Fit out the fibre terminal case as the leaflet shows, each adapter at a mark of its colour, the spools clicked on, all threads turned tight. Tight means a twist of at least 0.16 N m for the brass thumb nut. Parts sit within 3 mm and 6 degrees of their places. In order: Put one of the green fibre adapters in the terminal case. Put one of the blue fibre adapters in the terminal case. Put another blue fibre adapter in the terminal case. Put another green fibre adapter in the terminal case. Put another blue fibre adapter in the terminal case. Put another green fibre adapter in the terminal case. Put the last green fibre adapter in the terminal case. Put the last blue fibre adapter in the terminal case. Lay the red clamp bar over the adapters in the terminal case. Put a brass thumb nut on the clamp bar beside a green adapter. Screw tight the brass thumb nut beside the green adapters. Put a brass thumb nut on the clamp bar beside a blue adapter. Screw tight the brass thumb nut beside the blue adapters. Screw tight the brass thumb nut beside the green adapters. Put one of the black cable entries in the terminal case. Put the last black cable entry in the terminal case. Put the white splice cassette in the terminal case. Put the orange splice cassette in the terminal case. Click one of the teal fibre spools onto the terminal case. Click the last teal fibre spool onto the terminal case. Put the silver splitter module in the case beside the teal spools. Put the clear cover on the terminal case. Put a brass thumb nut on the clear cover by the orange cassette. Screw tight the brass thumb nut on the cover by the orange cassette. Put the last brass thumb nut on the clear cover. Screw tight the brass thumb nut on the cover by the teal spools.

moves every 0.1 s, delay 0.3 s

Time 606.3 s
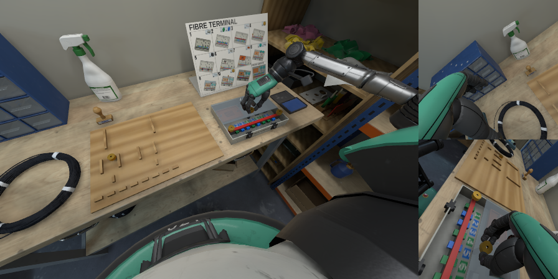C555 R544599359501600500401501484017t514532623i524563625m506565625r490541564l479539557e607541294 L382514278500600500548500412096t515512623i521394624m504394625r487393622l472396602e375524198 E482552

R499499499500542500500t503509498i498494498m500495499l500500498
R499499498500541500500t502507498i499495498m500496499r500500497l500500498
R499499498500541500500t502505499i499496499m500497499l500501498
R499500498499543499500t502504499i499496499m500498499r500501498
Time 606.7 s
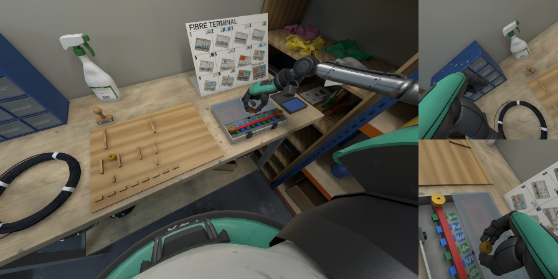C555 R544599359500600499415501553016t515532624i524562626m506565625r490541561l479540554e616535283 L382514278500600500548500412096t515512623i521394624m504394625r487393622l472396602e375524198 E482552

R500500499499547499500l500501499
R500500500500551499500t502503500r499502499l500501500
R501500501500554499500t501503499m500494498e482515528
R502500501500555498500i499494498
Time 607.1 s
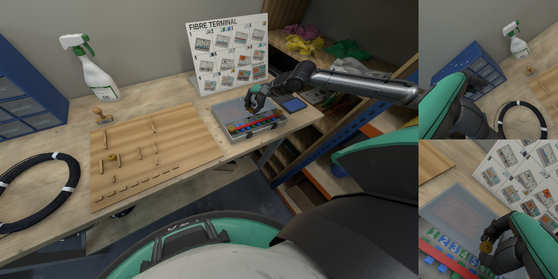C555 R544598359500600499452500588018t515532624i524563626m506566625r490540558l479540552e617534281 L382514278500600500548500412096t515512623i521394624m504394625r487393622l472396602e375524198 E482552

R503500501500555498500i499495498
R502500500500544498500t500502500i500498500m500498500
R501500499499523498500t500502500i500501501m500502501
R501499498499495499500t499501500i500502501m500503501
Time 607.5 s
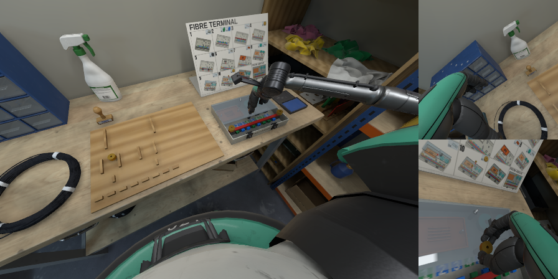C555 R543598359499600500532501595017t517532624i524563626m507566625r490542557l478541552e610540291 L382514278500600500548500412096t515512623i521394624m504394625r487393622l472396602e375524198 E482552

R501499498500468500500t499500500i500502500m500504500
R501499498501451501500t499498500i500502500m500504500
R500499498501445501500t499498500i500503500m500504500
R500498499501446501500t499495500i499505499r500500502l500499502
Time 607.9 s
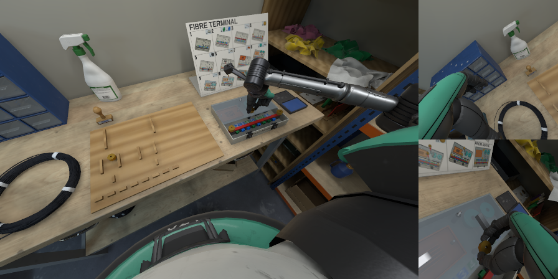C555 R544598359500600500566500575019t517531624i524564626m507566626r490542557l478541552e604545298 L382514278500600500548500412096t515512623i521394624m504394625r487393622l472396602e376524198 E482552

R499498499501448501500t499495500i499505499m499500500
R500498500501451501500i500503499m500499500r500498506l500498505
R501498501501455502500i501500500
R502498502502458502500t500499500i500499500r500500504l500500503
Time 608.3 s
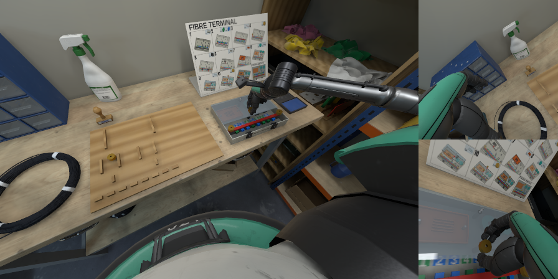C555 R544598359501600499496501600026t516528624i524568626m507571626r490542558l478541552e614537286 L382514278500600500548500412096t515512623i521394624m504394625r487393622l472396602e375524198 E482552

R501498502502458502500i500499500r500500502l501500502
R501498502502458501500r500500502l501500502
R500498502501457501500
R500499502501453501500
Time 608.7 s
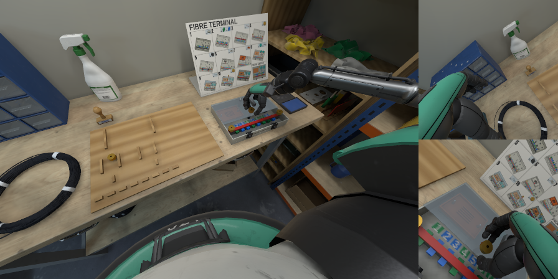C555 R544598359501600499436502577031t515525624i524571625m507570626r490541563l478539557e617534281 L382514278500600500548500412096t515512623i521394624m504394625r487393622l472396602e375524198 E482552

R500500501500448501500r500499501l500500501e479514530
R500500501500445501500
R500499502501445500500r500500501
R500501501501445500500
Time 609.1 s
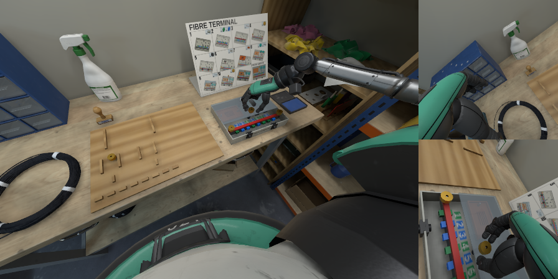C555 R544598359501600500403501524031t515524624i524570625m507570626r490541565l479539559e613538287 L382514278500600500548500412096t515512623i521394624m504394625r487393622l472396602e375524198 E482552

R500500501500447499500t500502500i500498500m500497500
R500500501500465499500t500504500i500495500m500494500
R500500501500486499500t500504500
Rt499504500i500495500m500496500
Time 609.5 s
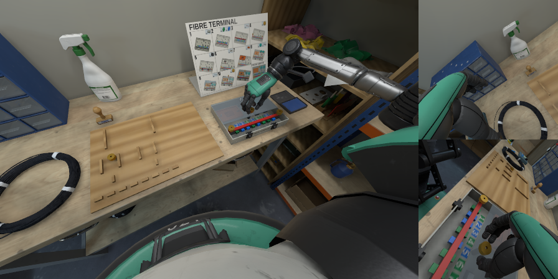C555 R544598359499600501414499448031t515524624i524570625m507570626r490540566l478539560e600544301 L382514278500600500548500412096t515512623i521394624m504394625r487393622l472396602e375524198 E482552

R501500500500503499500t500502500i500499500m499498499
R501500500500521499500t500509498i499496499m499494498r500500498l501500498e515495490
R501500500500541499500t501510497i499496498m499494497r500500497
R501500499500552500500t501507498i499497499m500495498l501500497
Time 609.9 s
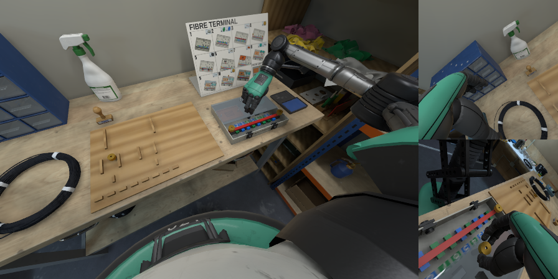C555 R544598359499600500434499425022t515528624i524565625m507565626r490540566l478539560e593545306 L382514278500600500548500412096t515512623i521394624m504394625r487393622l472396602e375524198 E482552

R501500498500554500500t501506498m500494498r500500497l501500497
R500499498500555501500t501508498i499496499m500494498r500500497
R500499498500555501500t502511497i499495499m500492497l501500498
R500499499500551501500t502512496i499494498r500500497l500500498
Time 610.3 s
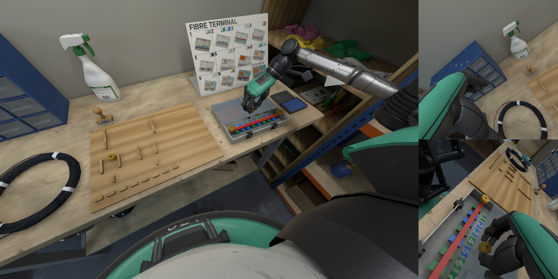C555 R544599359501600500407501463017t515531624i524563625m506564625r490540564l479539558e603543298 L382514278500600500548500412096t515512623i521394624m504394625r487393622l472396602e375524198 E482552

R500499499500545501500l500500498
R499499498500542501500t502509497i499495499r500501497l500500498
R499499498500541500500i499496499r500501497l500501498
R499500498499541500500
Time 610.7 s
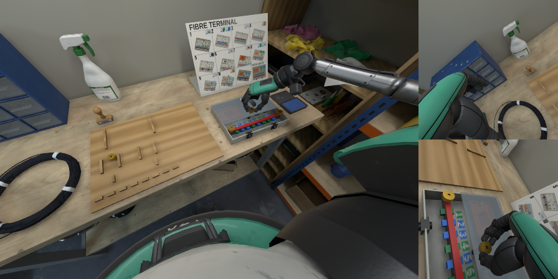C555 R544599359501600500407501537017t514532623i523563625m506564625r490540561l479539555e615536285 L382514278500600500548500412096t515512623i521394624m504394625r487393622l472396602e375524198 E482552

R499500498499542500500t503509498r500501498l500501499
R499500498500545499500l500501499
R499500499500548499500
R500500500500551499500t504507498r499501499l500501499e483515526
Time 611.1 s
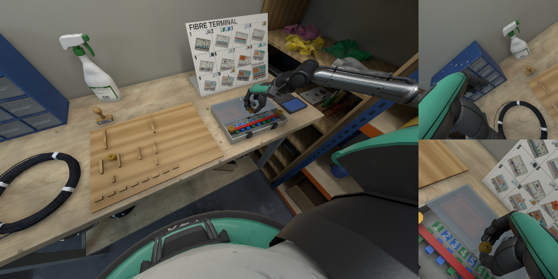C555 R544598359500600499443501582017t514532623i523563625m506564625r490541557l479540552e617534281 L382514278500600500548500412096t515512623i521394624m504394625r487393622l472396602e375524198 E482552

R500500500500546499500t503505499i500497499m500495498r500501500
R500499499500528499500t501501500i500499500m500499500r500500501l500500501
R499499499500502499500t501500500i500501500m500502500r500499500l500499501
R499499499500474500500t502499500m500502500r500499500
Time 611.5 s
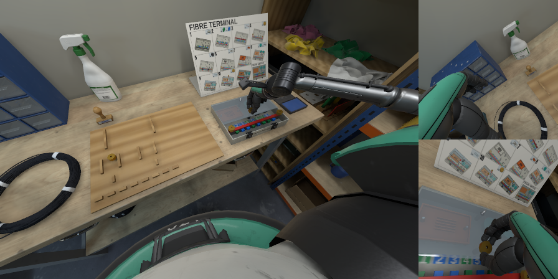C555 R544598359499600500507500600017t513532623i524564625m506564625r490542556l478541551e613538287 L382514278500600500548500412096t515512623i521394624m504394625r487393622l472396602e375524198 E482552

R499499498500456501500t502498500i499502500m500503500
R501498498501450501500t501498500i500502500m500503500
R501498499501450501500t500497500i500503500m500503500
R501498500501453501500m500502500
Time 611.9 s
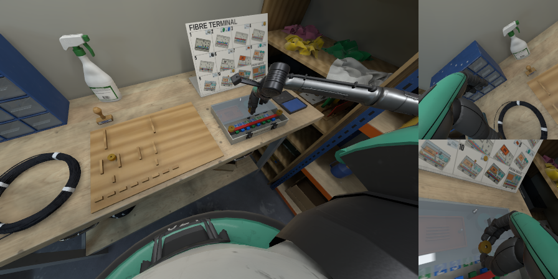C555 R544598359500600500515500599020t512530624i524565625m506566625r490541557l478541552e612539288 L382515278500600500548500412096t515512623i521394624m504394625r487393622l472396602e375524198 E482552

R501498502501457501500i500501500
R501499502501458501500t501498500r500500502l501500502
R501499502501457501500t501497501i500501500r500499506l501498503
R501500501501456501500t502497501l501499505
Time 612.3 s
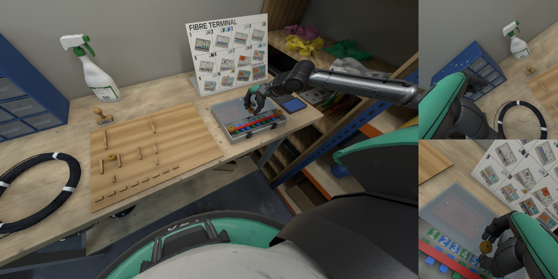C555 R544598359501600499454501589025t513528624i524568625m506570626r490541557l478541552e617534281 L382515278500600500548500412096t515512623i521394624m504394625r487393622l472396602e375524198 E482552

R501500501500453501500
R500500501500452501500t501499500m500499500r500500502l500500502e480513529
R499500501500467501500r500500502l500500502
R500499501500486500500r500500502
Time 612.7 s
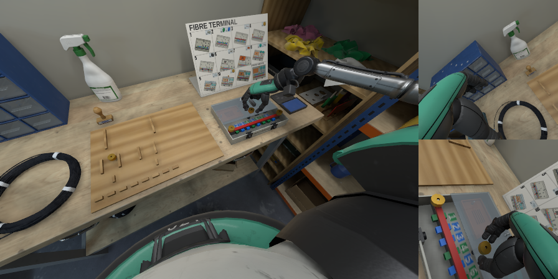C555 R544598359501600500408501539030t514525624i524569625m506570626r490540561l479539555e615536285 L382515278500600500548500412096t515512623i521394624m504394625r487393622l472396602e375524198 E482552

Rr500500502l500500502
R501499499r500500502
hold
hold
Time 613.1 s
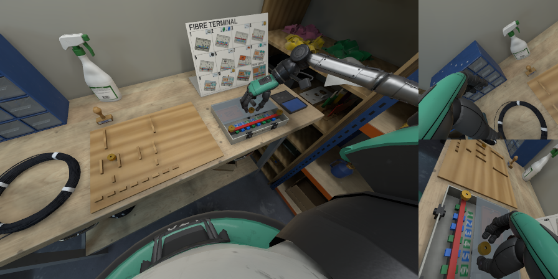C556 R544598359500600500400500493030t515524624i524570625m506570626r490540564l478539558e609540292 L382514278500600500548500412096t515512623i521394624m504394625r487393622l472396602e375524198 E482552

R500501500500506500500
R500501500500511500500
R501501499500514500500
R500501499500513500500
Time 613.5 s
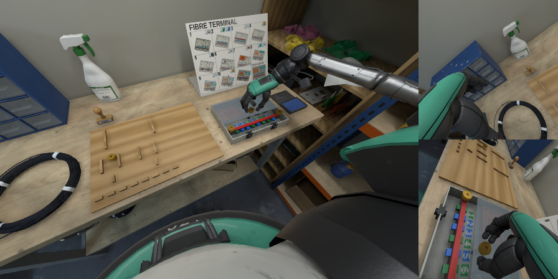C555 R544598359500600500400500493030t515524624i524570625m506570626r490540566l478539559e609540293 L382514278500600500548500412096t515512623i521394624m504394625r487393622l472396602e375524198 E482552

R500501499500508500500
hold
hold
Rt500502500i500498500m500497500
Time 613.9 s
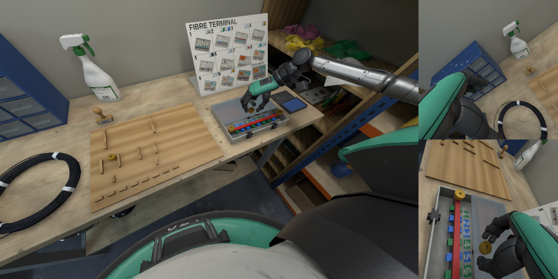C555 R544599359500600500401500511030t515524624i524570625m506570626r490540566l478539559e612538289 L382514278500600500548500412096t515512623i521394624m504394625r487393622l472396602e375524198 E482552

Rt500508500i500492500m500491500
Rt500504500i500496500m500497499
Rt501511498i499495499m500495498r500500499l501500499
Rt502521493i499492497m499490495r500500497l501500498
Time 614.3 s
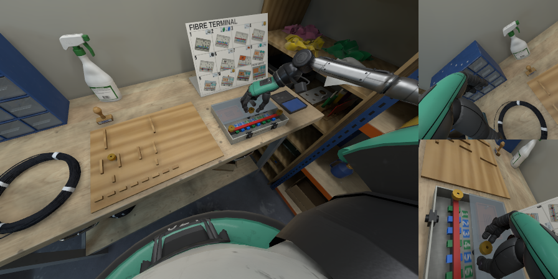C555 R544599359500600500401500513030t515524624i524570625m506570626r490540566l478539559e612538289 L382514278500600500548500412096t515512623i521394624m504394625r487393622l472396602e375524198 E482552

Rt503525490i498489496m499487494l501500497
Rr500500497
Rt502523491i498488497m500486495r500500497l501500498
Ri499488496r500500497l500500498
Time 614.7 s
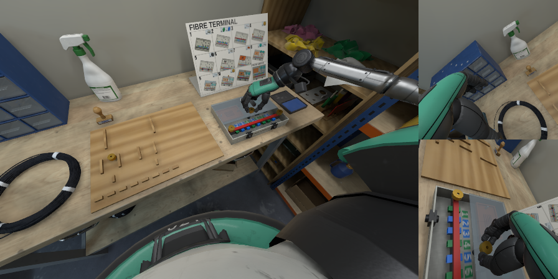C555 R544599359500600500401500513019t515531624i523564625m506565625r490540566l479539559e612538289 L382514278500600500548500412096t515512623i521394624m504394625r487393622l472396602e375524198 E482552

Rr500500497l500500498
R500499500500501500500t501523491m500486494r500500497l500500498
R500499500500506500500
R500499500500511500500r500501498l500501498
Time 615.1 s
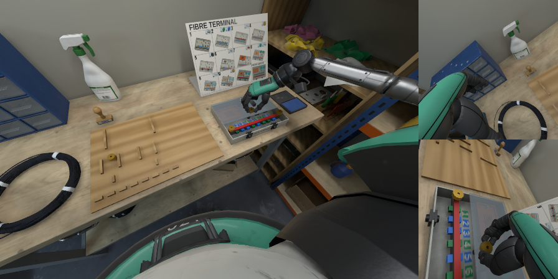C555 R544599359500600500401500513015t516533623i523563625m506564625r491540561l479539555e612538289 L382514278500600500548500412096t515512623i521394624m504394625r487393622l472396602e375524198 E482552

R500499499500514500500
R500499499500515500500
R500499500500515500500i498491497r499501499l500501499
R500499500500514500500
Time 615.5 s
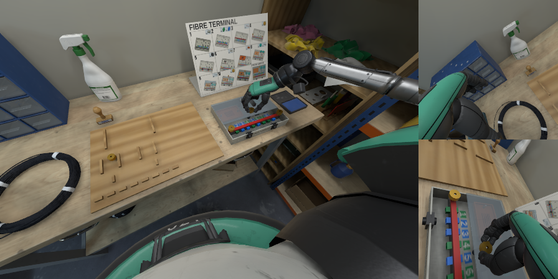C555 R544599359500600500402500521015t515533623i524562624m507564625r491540558l479540553e613537287 L382514278500600500548500412096t515512623i521394624m504394625r487393622l472396602e375524198 E482552

R500499500500514500500t506527488i498489496m498483492r499501499l500501499
R500499500500514500500t507531486i498488496m498481491r500501499
R500499501500509500500t509534484i498487495m498479490
Rr500501499
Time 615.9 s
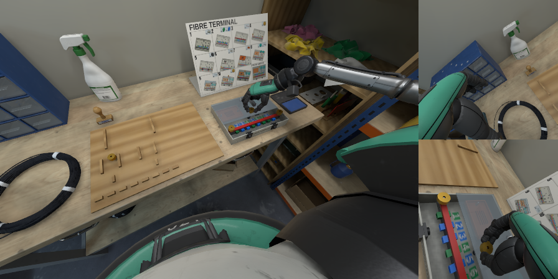C555 R544599359500600500409500541015t512533623i523561624m507565625r490541557l478541552e615536284 L382514278500600500548500412096t515512623i521394624m504394625r487393622l472396602e375524198 E482552

Rt510534483r500501499
Rt510533484
R500499501500501500500t509531485i498489495m500480490
R500499501500506500500
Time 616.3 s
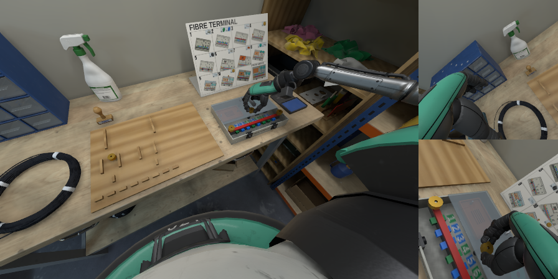C555 R544599358500600500415500552014t511533623i524560624m506565625r490542556l478542551e616535283 L382514278500600500548500412096t515512623i521394624m504394625r487393622l472396602e375524198 E482552

R500499501500510500500t508530486i498490496m499480491
R500499500500512500500
R500499500500513500500
R500499501500513500500
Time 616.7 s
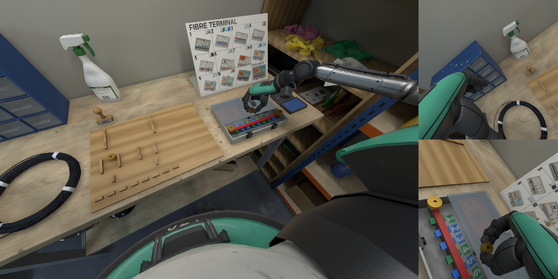C555 R544599359500600500416500555014t513533623i524560624m508565625r490543556l478542551e616535282 L382514278500600500548500412096t515512623i521394624m504394625r487393622l472396602e375524198 E482552

R500499501500512500500
R501499501500508500500t508529487
hold
hold
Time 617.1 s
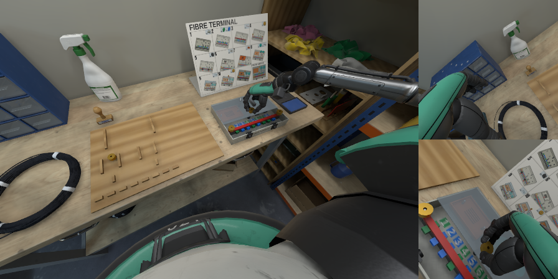C555 R544599359500600500427500568014t513533623i524560624m506565625r490543556l478542551e617534281 L382514278500600500548500412096t515512623i521394624m504394625r487393622l472396602e375524198 E482552

R501499500500505499500t509529487
R501499500500510499500
R501500501499512500500
R501500500499511500500i498491497
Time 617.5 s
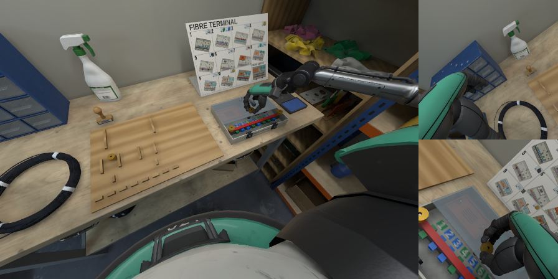C555 R544599359499600500432499573014t513533623i524559624m506565625r490543556l478542551e617534281 L382514278500600500548500412096t515512623i521394624m504394625r487393622l472396602e375524198 E482552

R501499500500511500500
R501500500500511500500
R501500500500508500500
hold
